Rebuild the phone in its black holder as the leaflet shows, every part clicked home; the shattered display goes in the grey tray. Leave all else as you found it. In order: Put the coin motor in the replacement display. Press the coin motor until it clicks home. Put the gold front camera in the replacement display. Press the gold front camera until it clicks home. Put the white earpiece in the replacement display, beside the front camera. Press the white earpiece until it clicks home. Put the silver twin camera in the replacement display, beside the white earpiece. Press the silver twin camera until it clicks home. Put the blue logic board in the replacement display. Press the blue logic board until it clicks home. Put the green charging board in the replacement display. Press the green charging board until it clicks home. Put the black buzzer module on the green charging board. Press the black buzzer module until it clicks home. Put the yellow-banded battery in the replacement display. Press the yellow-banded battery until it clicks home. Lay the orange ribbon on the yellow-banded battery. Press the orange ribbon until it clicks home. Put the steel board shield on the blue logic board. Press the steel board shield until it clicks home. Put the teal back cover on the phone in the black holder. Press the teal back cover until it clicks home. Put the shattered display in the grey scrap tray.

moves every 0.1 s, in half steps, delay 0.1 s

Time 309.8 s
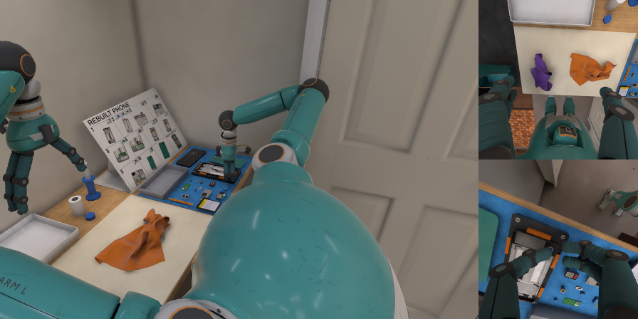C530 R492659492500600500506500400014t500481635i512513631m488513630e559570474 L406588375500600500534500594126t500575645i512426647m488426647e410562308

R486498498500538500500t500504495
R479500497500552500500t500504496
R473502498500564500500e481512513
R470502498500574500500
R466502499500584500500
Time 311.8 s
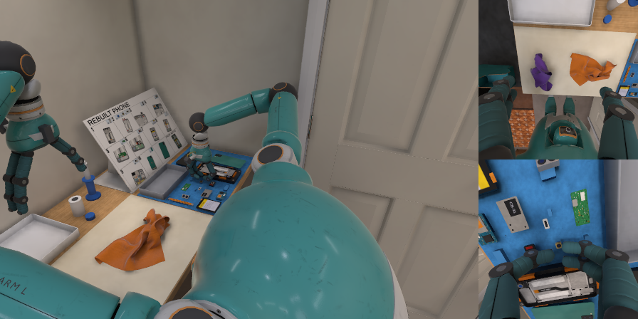C530 R467661490500600500415500552010t500486630i512513631m488513630e537576483 L406588375500600500535500594126t500575645i512426647m488426647e410562308

hold
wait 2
R500506500500502500500
R497512500500504500500
R497512500
R499508502
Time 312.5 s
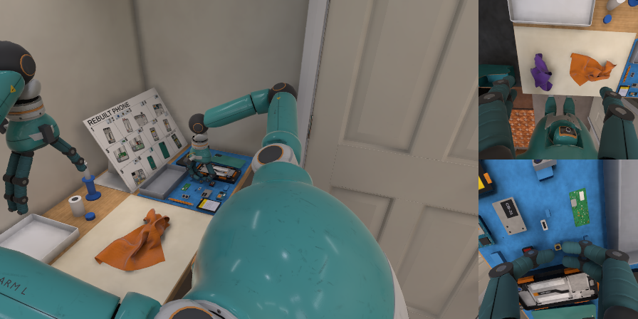C530 R466663490500600500416500554010t500486630i512513631m488513630e536577484 L406588375500600500534500594126t500575645i512426647m488426647e410562308

R500506500
hold
R500502500
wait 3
Rt500505500i500495500m500495500
hold
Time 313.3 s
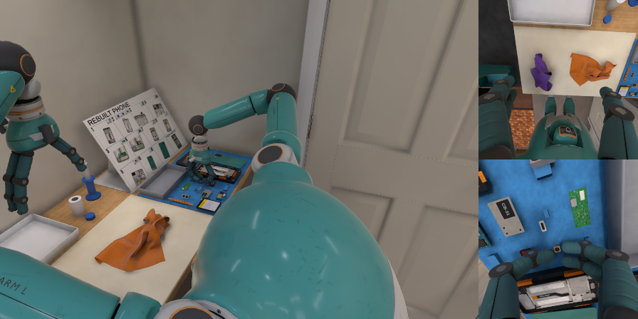C530 R466664490500600500416500554010t500486630i512513631m488513630e536577484 L406588375500600500534500594126t500575645i512426647m488426647e410562308

Ri500495500
Rt500504500i500495500m500495500
Rt500500499i500499499m500500499
Rt500501498i500498498m500500499
hold
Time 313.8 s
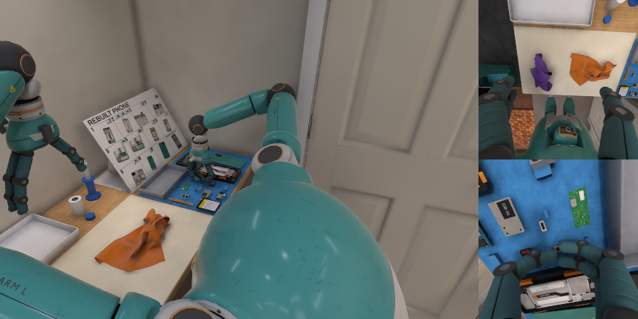C530 R466663490500600500416500554002t500490631i512509632m488507630e536577484 L406588375500600500534500594126t500575645i512426647m488426647e410562308

Rt500503498i500497498m500499500
Rt500503499i500497499
hold
hold
R500494500
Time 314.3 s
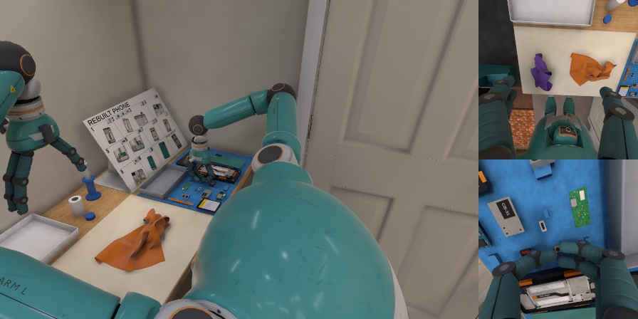C530 R466664490500600500416500554001t500490630i512510631m488506630e536577484 L406588375500600500534500594126t500575645i512426647m488426647e410562308

R500488503
R497482513
R495478527
R492480543500498500500
R488484556
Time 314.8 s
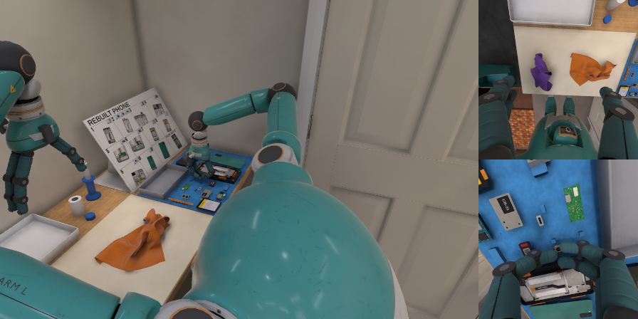C530 R466659494500600500416500554001t500490630i512510632m488506630e536577484 L406588375500600500534500594126t500575645i512426647m488426647e410562308

R487492558500496500500
R489498552e479502503
R491506537e480498501
R493510523e487504502
R496510510e494504500
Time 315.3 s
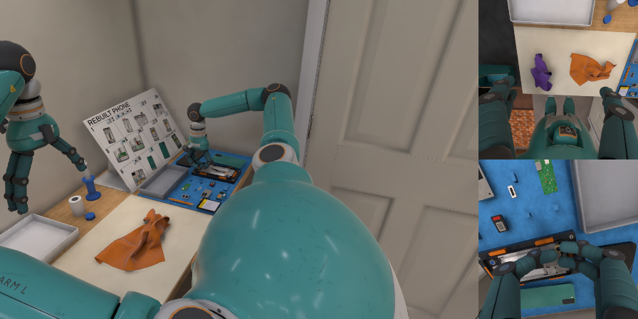C530 R463659507500600500414500552001t500490630i512510632m488506630e530578485 L406588375500600500534500594126t500575645i512426647m488426647e410562308

hold
R500498500
hold
hold
hold
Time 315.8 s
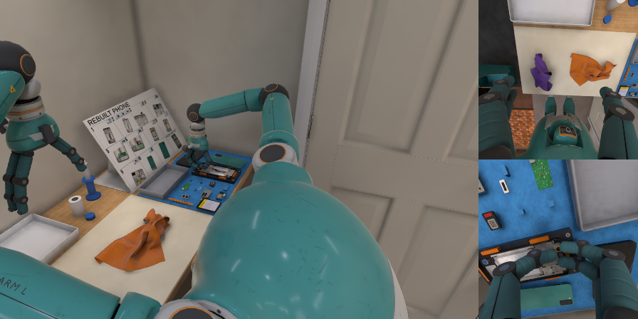C530 R463659508500600500414500552001t500490630i512510632m488506630e530578485 L406588375500600500534500594126t500575645i512426647m488426647e410562308

R503502500
R504506498
R503506500
R500504500
Rt500502499i500495497
R500502500
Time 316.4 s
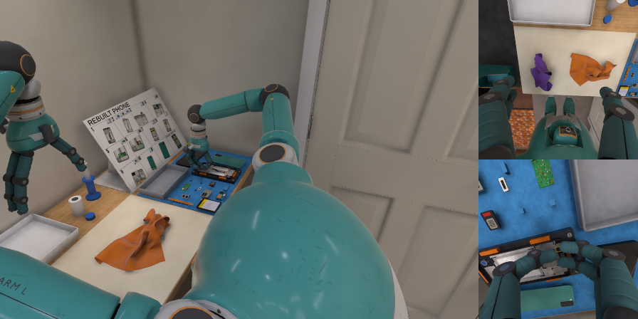C530 R463660508500600500415500552001t500490630i512510632m488506630e530578485 L406588375500600500534500594126t500575645i512426647m488426647e410562308

hold
hold
hold
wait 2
R498500499500498500500
R497500500
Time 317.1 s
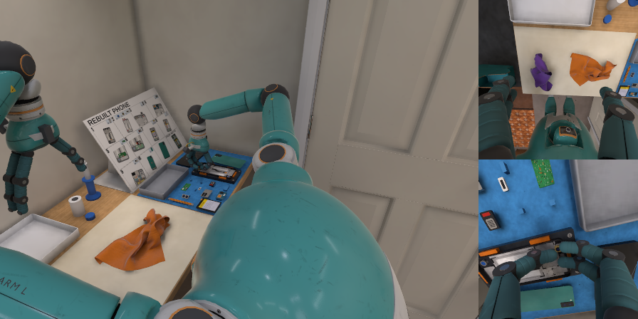C530 R463661508500600500414500552001t500490630i512510631m488506630e530578485 L406588375500600500534500594126t500575645i512426647m488426647e410562308

hold
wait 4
Rt500501499i500498499
Rt500499500i500499500
Rt500498500i500502500m500502500
Rt500497500i500503500m500503500
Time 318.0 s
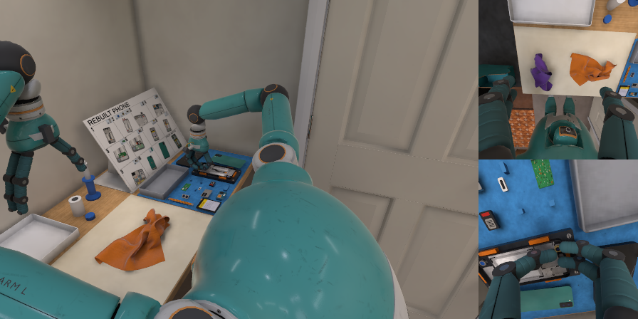C530 R463661508500600500414500551002t500489630i512510631m488507630e530578485 L406588375500600500534500594126t500575645i512426647m488426647e410562308

Rm500504500
Rm500504501
hold
Rt500500499
Ri500500499
Rm500501500
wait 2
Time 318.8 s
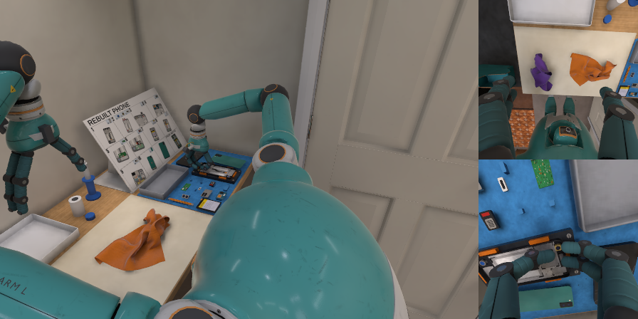C530 R463661508500600500414500551008t500487629i512512630m488512630e530578485 L406588375500600500534500594126t500575645i512426647m488426647e410562308

R500496500
R501494498504500498500
R513496501519500490500
R523500501531500482500
R517502499524500484500
R506506500
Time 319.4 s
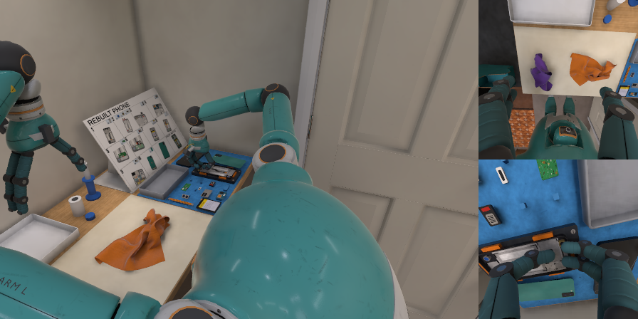C530 R466660508508599515414500551008t500487629i512512630m488512630e530578485 L406588375500600500534500594126t500575645i512426647m488426647e410562308

R499506502
R497502503500500500500
Ri500500501
R500502497
R501502496
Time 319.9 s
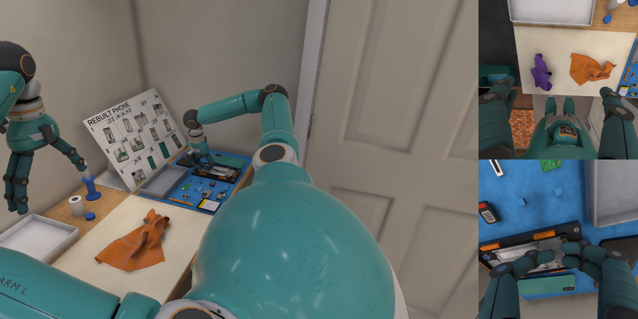C530 R466660508510598517414500551008t500487629i512512630m488512630e530578485 L406588375500600500535500594126t500575645i512426647m488426647e410562308

R503502497
R504502498i500501502
R504502501
R503502503
R500502506
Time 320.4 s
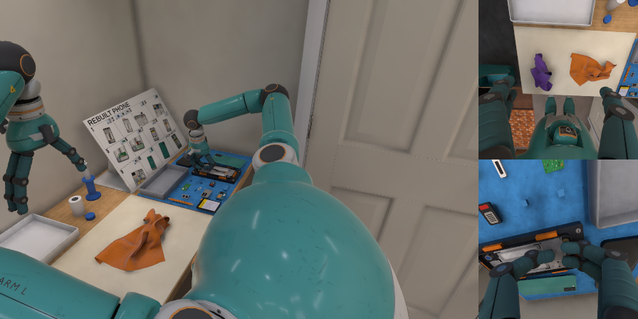C530 R466660508510598517414500551008t500487629i512511630m488512630e530578485 L406588375500600500534500594126t500575645i512426647m488426647e410562308

R499502504i500502502
R497504503
R498508499
R501514498i500503502
R501518498
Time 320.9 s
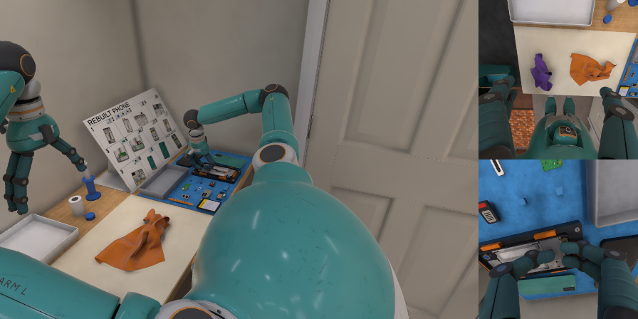C530 R466661508510598517414499551007t500487629i512510630m488512630e530578485 L406588375500600500535500594126t500575645i512426647m488426647e410562308

R503520497i500504503
Ri500505505
Ri500506506
Ri500506507
Ri500506508
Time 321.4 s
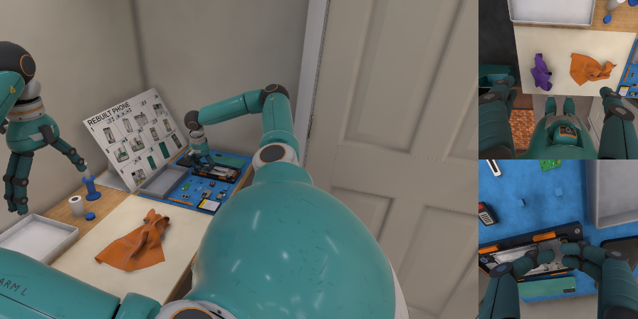C530 R466661508508598517414498551007t500487629i512510627m488512630e530578485 L406588375500600500535500594126t500575645i512426647m488426647e410562308

Ri500507508
Ri500507509
Ri500508509
R501520498i500508509
R503524500i500509509
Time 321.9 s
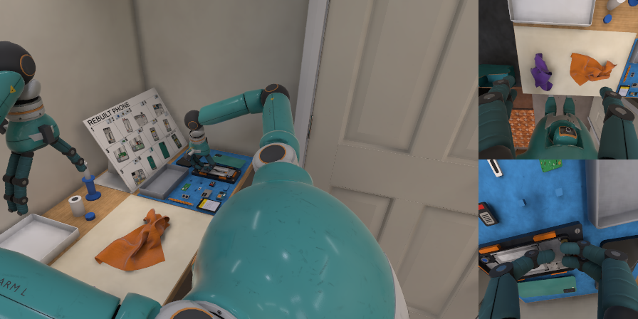C530 R466661508508598517414498551007t500487629i512510628m488512630e530578485 L406588375500600500534500594126t500575645i512426647m488426647e410562308

R504528498
Ri500510510
Ri500511510
Ri500512511
hold
Ri500513511
Ri500514512
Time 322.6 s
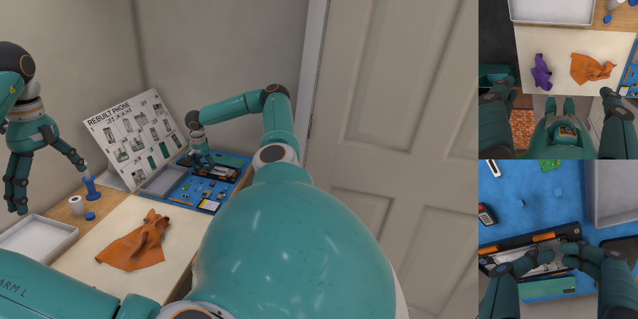C530 R466661508507598517414497551007t500487629i512510628m488512630e531578485 L407588374500600501534500594126t500575645i512426647m488426647e410562308

R504520498t500498500i500517512m500502500
R503504500i500518512
R500492500i500519511
R499486502i500518509
R498486499501506498500
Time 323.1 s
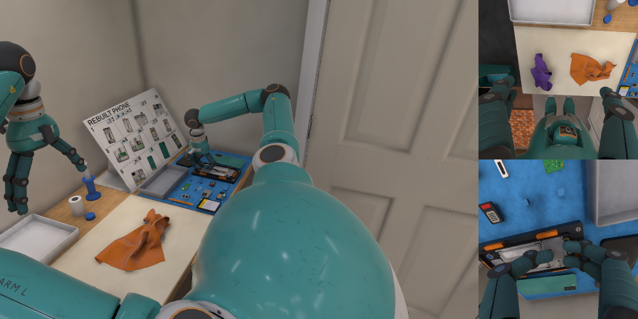C530 R467659508509598516414500551013t500485629i512517636m488514630e531578484 L406588375500600500535500594126t500575645i512426647m488426647e410562308

R497490492500516500500i500512503
R497498479499532502500i500505500
R498504466497550503500i500493495
R500508455498566506500i500488492
R499508446498576506500i500488493
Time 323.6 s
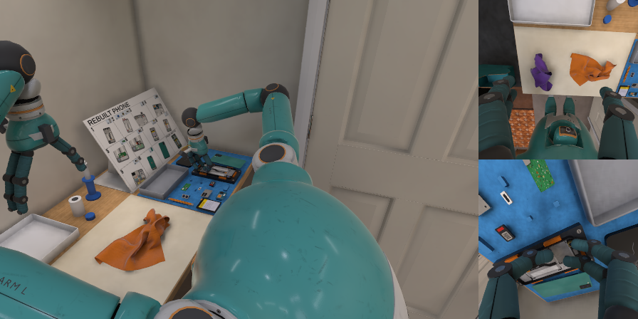C530 R466658502512599512432499574017t500485629i512524637m488514631e530577484 L406587375500600500534500594126t500575645i512426647m488426647e410562308

R500510442499584507500
R502512440499586507500
R500510445501582508500
R501510448502576507500
R501510453500568506500
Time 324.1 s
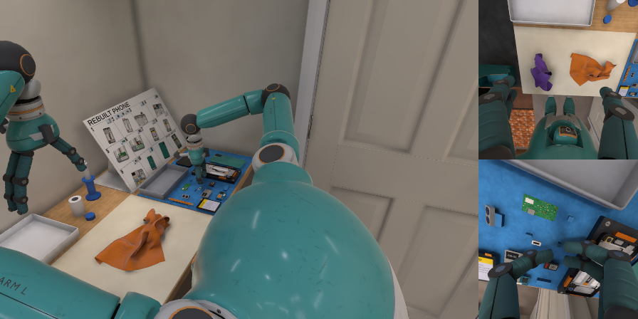C530 R466661485510599503508496600012t500485629i512515631m488514631e531578484 L406588375500600500534500594126t500575645i512426647m488426647e410562308

R500510463502556504500
R501508474502540501500
R500506482502526501500
R501504490500514503500
hold
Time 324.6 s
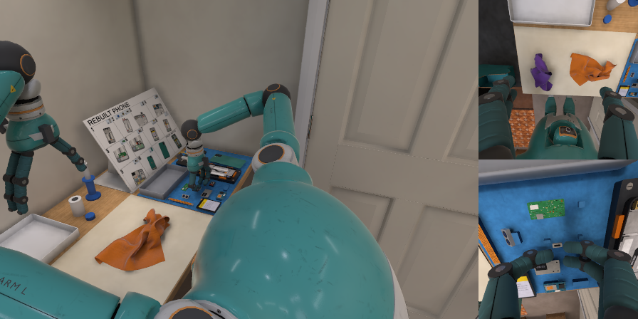C530 R466663479508600501540496591012t500485629i512515631m488514631e532578484 L406588375500600500534500594126t500575645i512426647m488426647e410562308

R500502500
hold
hold
hold
R502506501
R500510503500502500500
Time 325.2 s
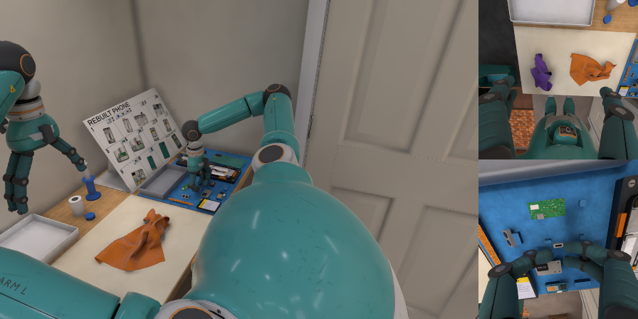C530 R466663479507600501541496591012t500485629i512515631m488514631e532578484 L406588375500600500534500594126t500575645i512426647m488426647e410562308

R500512503
R499510502
R500506500
hold
hold
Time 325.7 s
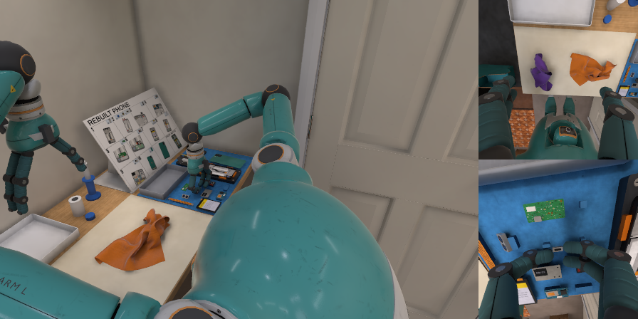C530 R466665479507600501541496591012t500485629i512515631m488514631e531578485 L406588375500600500534500594126t500575645i512426647m488426647e410562308

hold
R500502500
hold
R500502500
hold
Ri500499500
hold
Rt500503500i500496500m500496500
Rt500504500i500495500m500495500
Rt500504500i500495500m500495500
Rt500499500i500499500m500495500
Rm500495500
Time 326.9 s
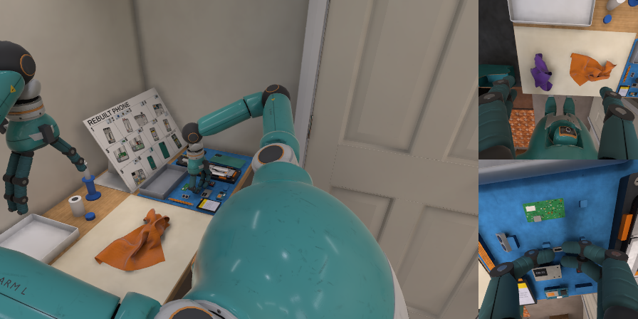C530 R466665479507600501541496591007t500487630i512513632m488509631e531578485 L406588375500600500534500594126t500575645i512426647m488426647e410562308

Rt500500499i500498499m500498500
Rt500503499i500497499
Ri500497499m500501499
R500502500
hold
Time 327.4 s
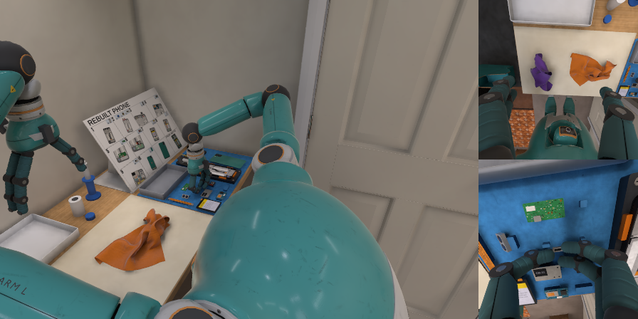C530 R466666479507600501541496591006t500487630i512512631m488507630e531578485 L406588375500600500534500594126t500575645i512426647m488426647e410562308

hold
R500494500
R500488503
R500480516
R499476534
R497476558
R495480578498498499500
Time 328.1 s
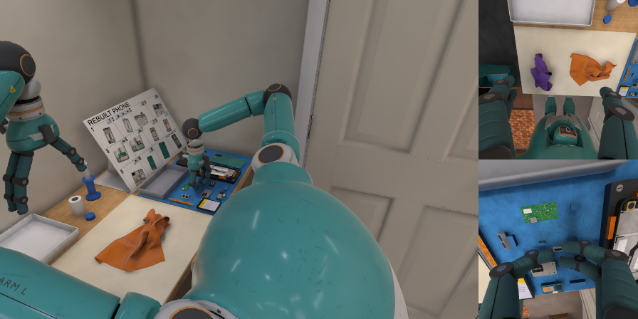C530 R466661484507600501541496591006t500487630i512513632m488507630e533577484 L406588375500600500534500594126t500575645i512426647m488426647e410562308

R496486587e487496499
R496490587501498498500
R495492578
R499500565
R498506548502498501500
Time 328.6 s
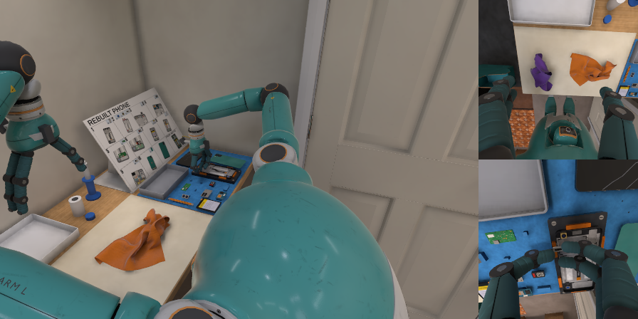C530 R465658506508600501540496592006t500487630i512513632m488507630e529578485 L406588375500600500534500594126t500575645i512426647m488426647e410562308

R498510527
R498506511
hold
hold
hold
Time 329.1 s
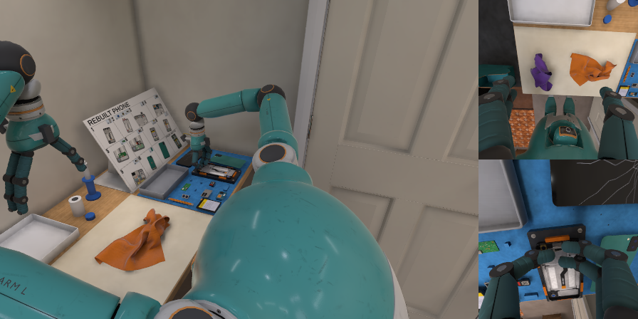C530 R465659511508600502539495592006t500487630i512513632m488507630e527579485 L406588375500600500534500594126t500575645i512426647m488426647e410562308

hold
R500502500
R498506499500502500500
R498506499
R498504499
hold
R500502500
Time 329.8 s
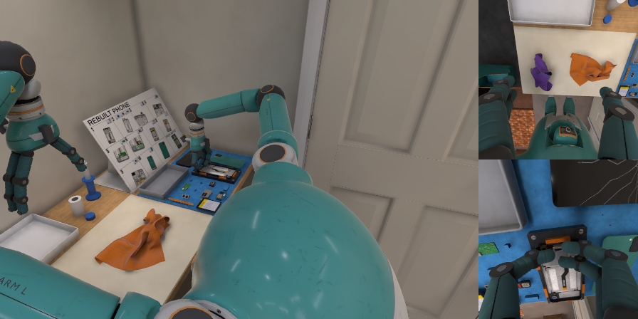C530 R465660511508600502540495592006t500487630i512513632m488507630e527579485 L406588375500600500534500594126t500575645i512426647m488426647e410562308

hold
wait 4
Rt500501499i500498499
Rt500500499i500499500
Rt500498500i500502500m500502500
Rt500497500i500503500m500503500
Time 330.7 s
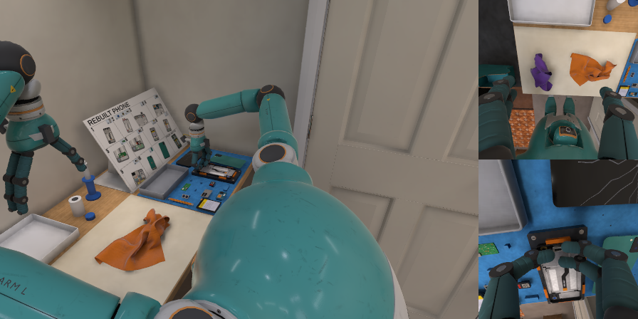C530 R465660511508600502540495592007t500486630i512512632m488507630e527579485 L406588375500600500534500594126t500575645i512426647m488426647e410562308

Rt500496500i500505500m500504500
Rt500498500
Rt500499500
hold
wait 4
R500496500
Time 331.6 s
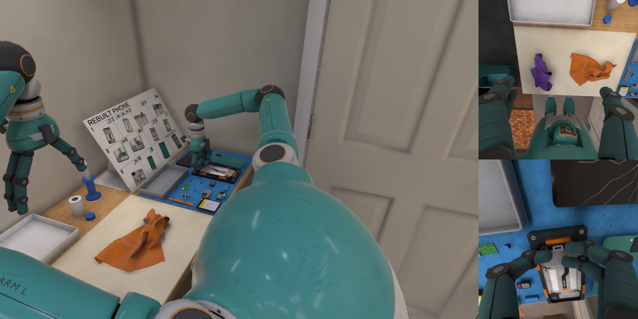C530 R465660511508600502540495592014t500483630i512517631m488511630e527579485 L406588375500600500534500594126t500575645i512426647m488426647e410562308

R500492500498500499500
R501494493487500497500i500499500m500503500
R502498486474500496500
R502502483469502496500t500501500i500498500m500503501
R502502486471502496500
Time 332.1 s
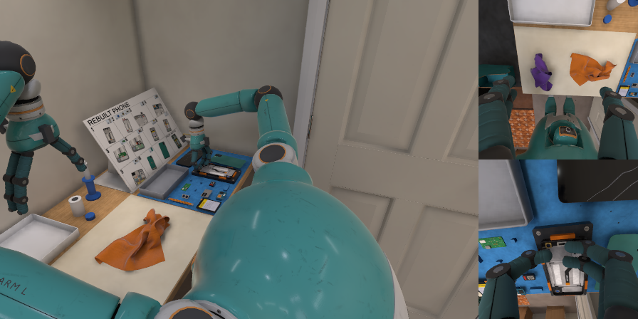C530 R465659509510599489540506591015t500483630i512516631m488513630e525579485 L406588375500600500534500594126t500575645i512426647m488426647e410562308

R501504490483500498500
R501506496493500499500i500499499
R500504500
hold
R497502500
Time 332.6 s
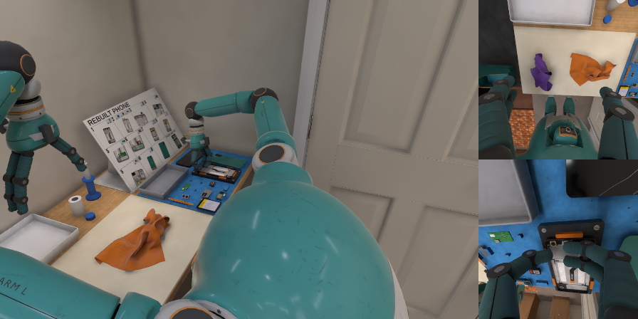C530 R465660507511597478541515590013t500484630i512514630m488514631e522581485 L406588375500600500534500594126t500575645i512426647m488426647e410562308

R497502497i500501501
R498500496
R503500497
R506502500
hold
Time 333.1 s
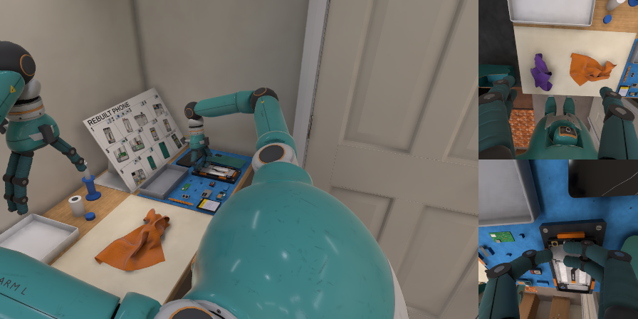C530 R465660506511597479541515590013t500484630i512514630m488514631e522581485 L406588375500600500534500594126t500575645i512426647m488426647e410562308

R503502503
R502502504
R499502504i500502502
R496502502
R498508499i500503502
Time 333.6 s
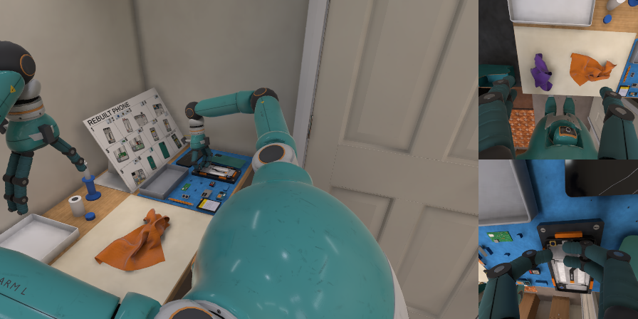C530 R465660507511597479541515590013t500484630i512514630m488514631e522581485 L406588375500600500534500594126t500575645i512426647m488426647e410562308

R500514497
R501518498
R501518498i500504504
R500518497i500506505
Ri500507507
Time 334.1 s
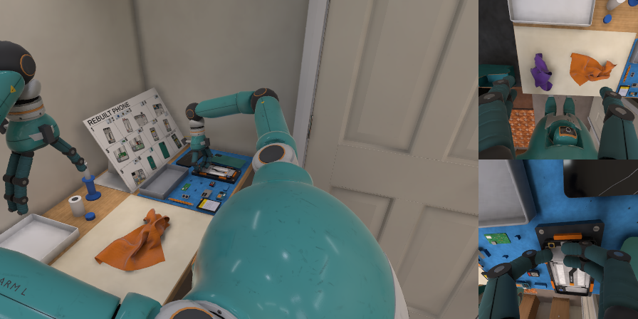C530 R466661507511597480541514590012t500484630i512512626m488514631e522582486 L406588375500600500535500594126t500575645i512426647m488426647e410562308

hold
Ri500508509
Ri500509509
Ri500510510
R498514496i500511510
R498504496
R500492497i500512510
R500486500i500511509
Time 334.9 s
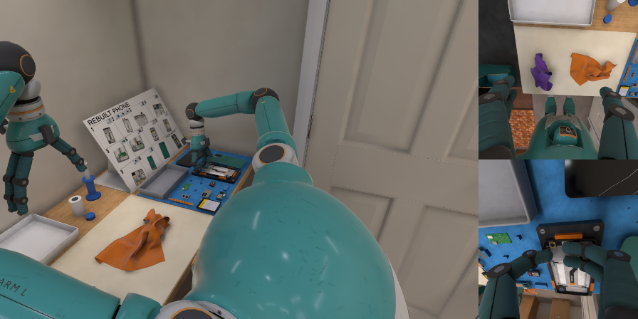C530 R465660507511597480541514590013t500484630i512514631m488514631e522581485 L406588375500600500534500594126t500575645i512426647m488426647e410562308

R501482498
R498486485502500501500i500506503
R492494467505498504500i500499498
R487500441507498504500i500493494
R485504423512498505500i500492493
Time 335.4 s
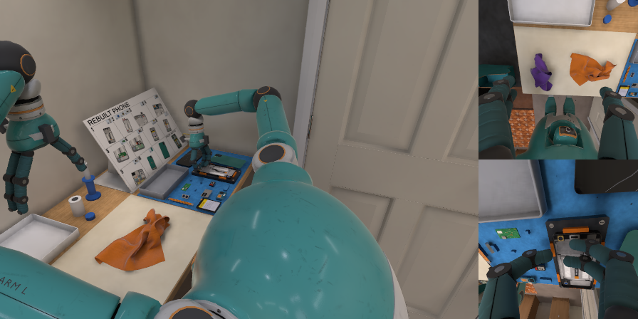C530 R464657502510598481540513591017t500484630i512522637m488514631e526579485 L406587375500600500534500594126t500575645i512426647m488426647e410562308

R481506409513496509500
R480508401513496509500
R482510402512496508500
R481510409512496508500
R483510422510496506500
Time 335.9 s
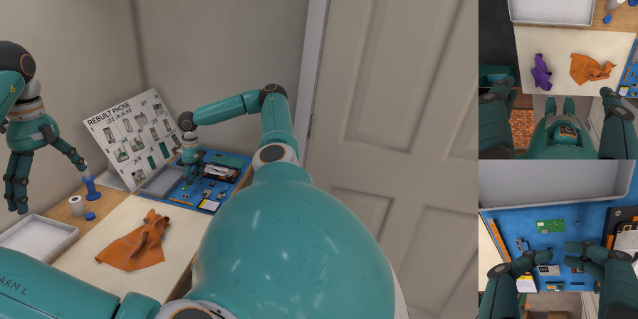C530 R459659477503600494536505593014t500484630i512516631m488514631e528578485 L406588375500600500534500594126t500575645i512426647m488426647e410562308

R487510438509498505500e479498500
R491508458505498504500
R495506475503500503500
hold
hold
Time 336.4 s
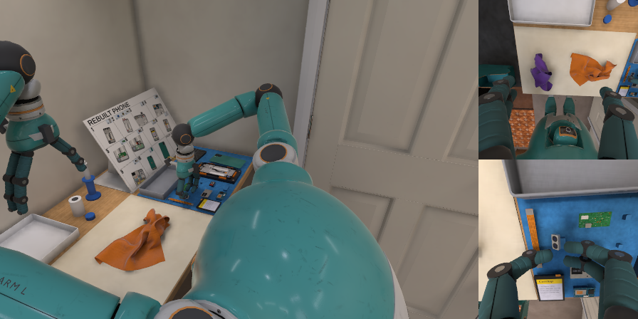C530 R456661465500600500535500594014t500484630i512516631m488514631e525578485 L406588375500600500535500594126t500575645i512426647m488426647e410562308

R500500500
hold
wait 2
R502502501
R502504501
R500508500
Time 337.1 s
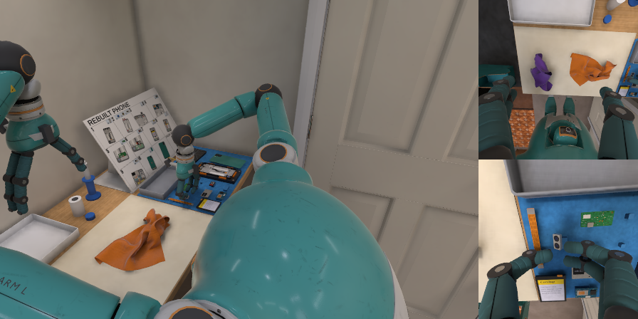C530 R457662465500600500535500594014t500484630i512516631m488514631e525578485 L406588375500600500534500594126t500575645i512426647m488426647e410562308

R500510500
R500510500
hold
R500502497
R498502493
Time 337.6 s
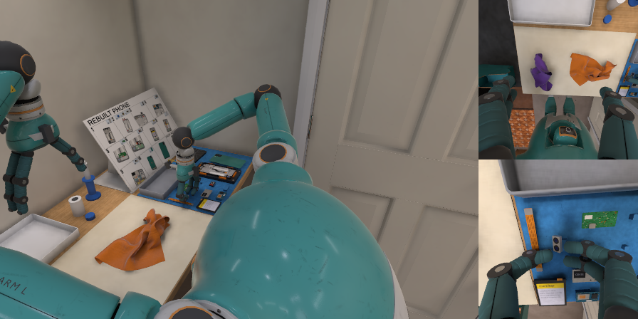C530 R457664465500600500535500594014t500484630i512516631m488514631e524579485 L406588375500600500534500594126t500575645i512426647m488426647e410562308

R497502492
R497500495
R497500495
R498498493
R500494497
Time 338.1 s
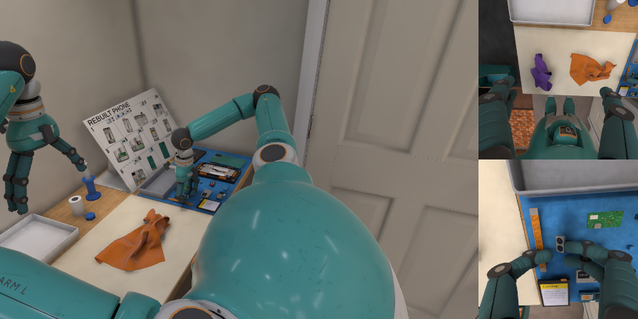C530 R456664463500600500535500594014t500484630i512516631m488514631e523579485 L406588375500600500534500594126t500575645i512426647m488426647e410562308

R500490503
R502486504
R502486504
hold
hold
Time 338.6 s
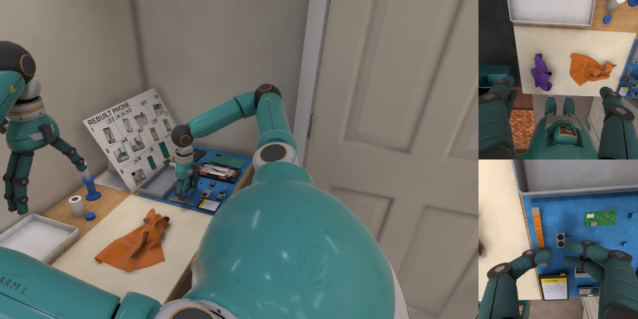C530 R456661463500600500535500594014t500484630i512516631m488514631e524578485 L406588375500600500534500594126t500575645i512426647m488426647e410562308

R500500500
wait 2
R499500502500488500500t500495500i500505500m500506500
R500500503500474500500
R499502504500456500500
R498502506500438500500
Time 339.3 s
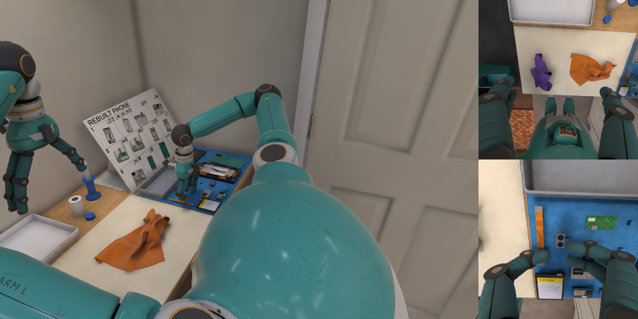C530 R456661464500600500522500598022t500480630i512519631m488519631e524578485 L406588375500600500534500594126t500575645i512426647m488426647e410562308

R495504506500424500500
R496504505500416500500t500499500
R496504507500412500500
R496504507500414500500e496496499
R498504506500420500500
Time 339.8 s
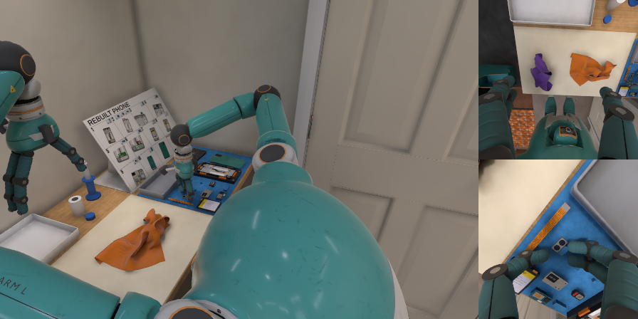C530 R455662466500600500444500583025t500478630i512521631m488520631e523579485 L406588375500600500535500594126t500575645i512426647m488426647e410562308

R496502505500426500500
R498502506500438500500
R497502503500452500500
R499502502500468500500
R500502503500482500500
